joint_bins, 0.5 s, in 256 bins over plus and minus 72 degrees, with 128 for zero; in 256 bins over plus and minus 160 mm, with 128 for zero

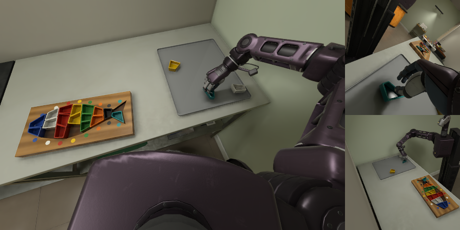R joints 95 43 -115 84 139 -69 -99, 457 -139 58, -2 5 -100, -53 85 5, 14, tips 13 26 105, 20 52 106, 5 53 105, -8 34 56, -18 33 50. Torso joints 662. Base. Camera 111 4 500, 41 5 -91, 11 -99 0

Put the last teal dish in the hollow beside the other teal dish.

127 127 125 126 130 130 126 45 128 128 128 128 128 128 128 128 128 128 128 128 128 128 128 128 128 128 128
